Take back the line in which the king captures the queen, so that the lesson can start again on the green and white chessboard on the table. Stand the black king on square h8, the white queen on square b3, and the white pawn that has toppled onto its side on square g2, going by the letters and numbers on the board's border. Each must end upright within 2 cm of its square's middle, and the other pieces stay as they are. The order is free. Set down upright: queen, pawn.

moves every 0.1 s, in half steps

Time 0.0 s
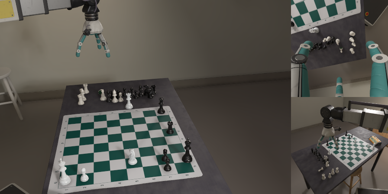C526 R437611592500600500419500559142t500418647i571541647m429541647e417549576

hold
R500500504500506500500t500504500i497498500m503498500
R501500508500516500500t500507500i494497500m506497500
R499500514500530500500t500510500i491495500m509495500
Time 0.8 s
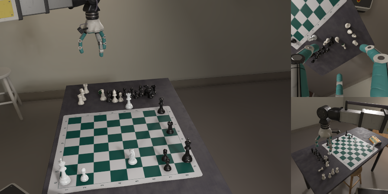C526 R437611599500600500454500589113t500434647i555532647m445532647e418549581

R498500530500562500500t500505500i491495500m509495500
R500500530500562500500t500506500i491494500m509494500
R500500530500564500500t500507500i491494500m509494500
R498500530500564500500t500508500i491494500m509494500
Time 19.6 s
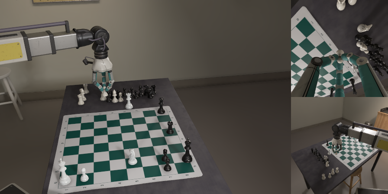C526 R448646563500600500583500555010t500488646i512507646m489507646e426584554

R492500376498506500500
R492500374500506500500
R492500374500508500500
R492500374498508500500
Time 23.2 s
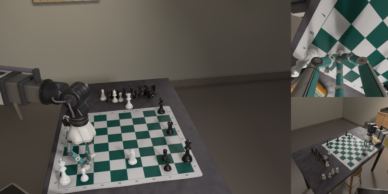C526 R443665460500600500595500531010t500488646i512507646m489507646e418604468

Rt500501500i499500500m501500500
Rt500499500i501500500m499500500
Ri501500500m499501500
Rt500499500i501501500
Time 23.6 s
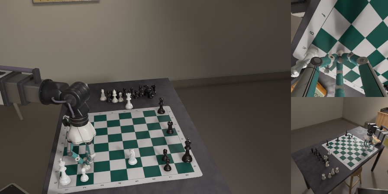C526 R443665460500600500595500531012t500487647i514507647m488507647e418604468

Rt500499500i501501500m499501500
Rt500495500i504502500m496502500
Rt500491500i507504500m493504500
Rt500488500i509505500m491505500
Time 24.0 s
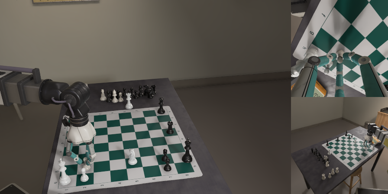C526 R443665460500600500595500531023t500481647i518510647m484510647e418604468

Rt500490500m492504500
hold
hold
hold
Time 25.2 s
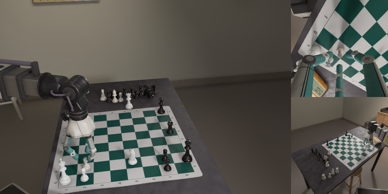C526 R443658460500600500595500531037t500473647i523513647m477513647e418598468

R500440500e502454500
R500442500e502454500
R500444500e502454500
R500454500e502454500
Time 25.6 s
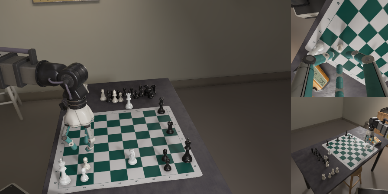C526 R443648460500600500595500531037t500473647i523513647m477513647e418588468

R500470500e502470500
hold
hold
R522502503500498500500
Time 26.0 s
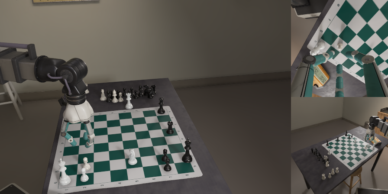C526 R443646460500600500595500531038t500473647i523513647m477513647e418584468

R546500505500496500500
R577500507500494500500
R597500508500492500500
R617500508500492500500
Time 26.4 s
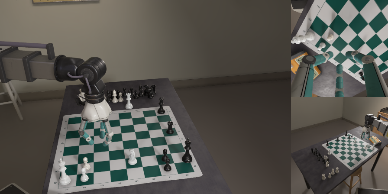C526 R460646462500600500594500535038t500473647i523513647m477513647e432584468

R627500512500492500500
R633500511500492500500
R633500511500494500500
R633500509500494500500
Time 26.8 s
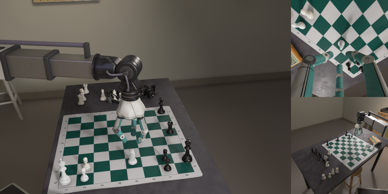C526 R488646465499600500592501540038t500473647i523513647m477513647e460584470

R631500511500494498500
R631500511502494498500
R629500511502494500500
R621500510
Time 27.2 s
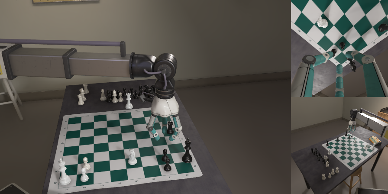C526 R515646468499600500590501544038t500473647i523513647m477513647e487584471

R609500511500496500500
R585500506
R560500504500498498500
R534500504
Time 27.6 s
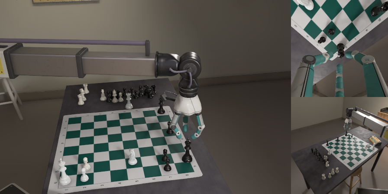C526 R532646469500600500589500545038t500473647i523513647m477513647e506584472

R516500503
hold
hold
R500500500
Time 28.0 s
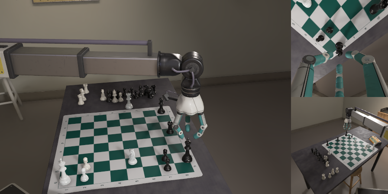C526 R533646470500600500589500545038t500473647i523513647m477513647e508584472

hold
hold
hold
R500506500
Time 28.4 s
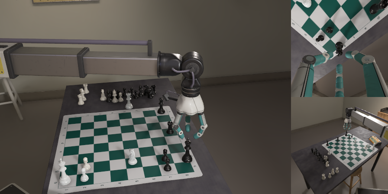C526 R533646470500600500589500545038t500473647i523513647m477513647e508584472

R500518500e500518500
R500536500e500534500
R500546500e500544500
R500550500e500548500
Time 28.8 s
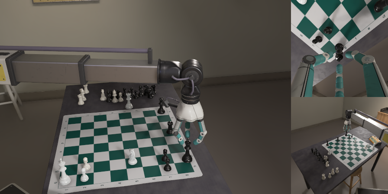C526 R533653470500600500589500545038t500473647i523513647m477513647e508591472

R500542500e500542500
R500526500e500526500
hold
hold
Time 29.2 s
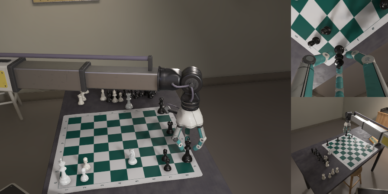C526 R533658470500600500589500545038t500473647i523513647m477513647e508597472

hold
hold
Rt500502500i498499500m502499500
Rt500505500i495497500m505497500
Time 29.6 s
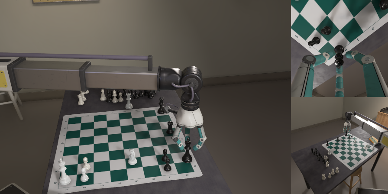C526 R533658470500600500589500545036t500474647i523513647m478513647e508596472

hold
Rt500505500i495497500m505497500
Rt500505500i495497500m505497500
Rt500505500i495497500m505497500
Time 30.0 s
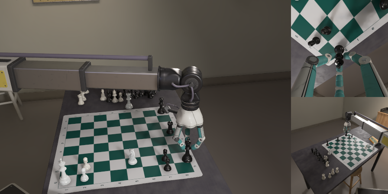C526 R533658470500600500589500545023t500480647i517509647m483509647e508596472

Rt500505500i495497500m505497500
Rt500505500i495497500m505497500
Rt500505500i495497500m505497500
Rt500503500i494497500m503498500
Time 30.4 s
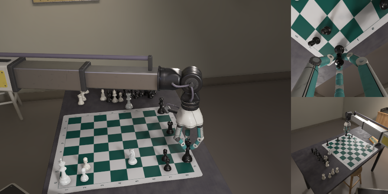C526 R533658470500600500589500545014t500485647i513507648m487507648e508596472

Rt500503498i495498497m504498497
Rt500505497i492496495m508495495
hold
hold
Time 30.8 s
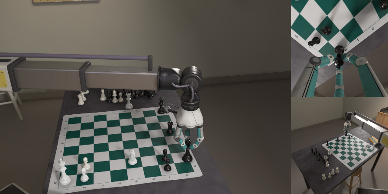C526 R533658470500600500589500545012t500485646i511507647m488506647e508596472

Rm507496496
R500490500e500490502
R498478500e500478502
R498472500e500472502
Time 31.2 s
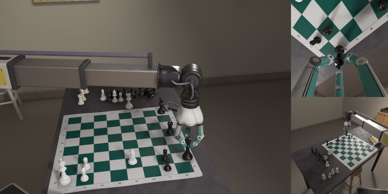C526 R533655470500600500589500545012t500485646i511507647m488506646e508594472

R500480500e500480500
hold
hold
hold
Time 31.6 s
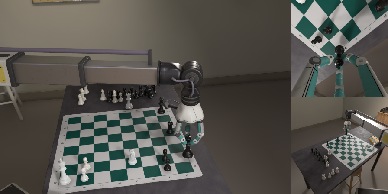C526 R533654470500600500589500545012t500485646i511507647m488506646e508592472

R495500490
R493500480500502500500
R488498467500504500500
R485500459500506500500
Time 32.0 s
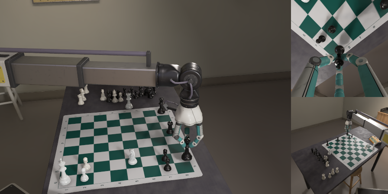C526 R531653465500600500590500544012t500485646i511507647m488506646e506592469

R485500461500506500500
R490500473500504500500i494495497m507497497
R493498484
R495498490
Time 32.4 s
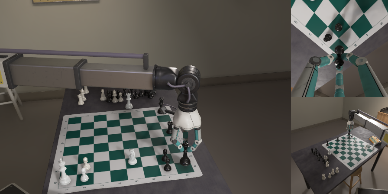C526 R529653459500600500591500542012t500485646i512506647m488507646e504592464

hold
hold
hold
R500504500
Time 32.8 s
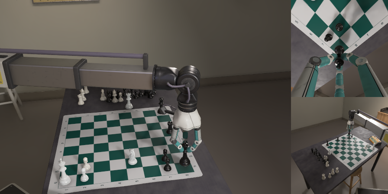C526 R529653459500600500591500542012t500485646i512506647m488507646e504592463

R500516500i493496496m506496497e502516502
R500528500e502528502
R500528500e502528502
R500516500e502516502
